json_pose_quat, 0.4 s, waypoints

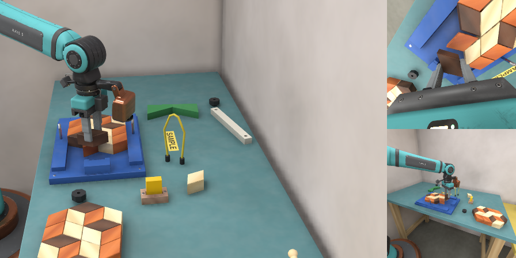R 397 -440 100, 1 0 -100, 71 71 0, 41. Base. Camera 111 -1746 757, 37 82 -44, 91 -41 0
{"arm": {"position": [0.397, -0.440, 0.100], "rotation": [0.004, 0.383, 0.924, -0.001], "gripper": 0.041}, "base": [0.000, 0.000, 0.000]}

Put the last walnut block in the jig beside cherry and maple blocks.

{"arm": {"position": [0.397, -0.439, 0.068], "rotation": [-0.001, 0.384, 0.923, 0.001], "gripper": 0.029}}
